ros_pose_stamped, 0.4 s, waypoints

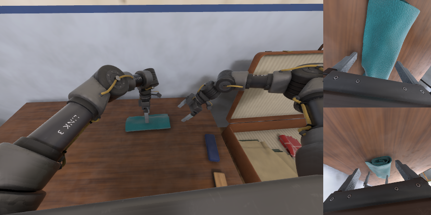R 524 -172 206, 0 60 -80, -100 1 1, 100. L 555 41 160, -39 1 -92, -92 1 39, 110. Base. Head -6 49. Camera 128 -9 723, 66 -6 -75, -10 -100 0
right_pose: {position: {x: 0.5242, y: -0.1722, z: 0.2065}, orientation: {x: -0.666, y: 0.675, z: 0.225, w: 0.224}}
right_gripper: {position: 0.0999}
left_pose: {position: {x: 0.5551, y: 0.0409, z: 0.1600}, orientation: {x: 0.687, y: -0.699, z: -0.142, w: 0.138}}
left_gripper: {position: 0.1100}
base: {forward: 0.0000, left: 0.0000, turn_left: 0.000}
head: {pan: -0.100, tilt: 0.851}

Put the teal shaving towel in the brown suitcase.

right_pose: {position: {x: 0.5232, y: -0.1735, z: 0.2061}, orientation: {x: -0.664, y: 0.673, z: 0.231, w: 0.232}}
left_pose: {position: {x: 0.5553, y: 0.0407, z: 0.1569}, orientation: {x: 0.688, y: -0.699, z: -0.141, w: 0.138}}
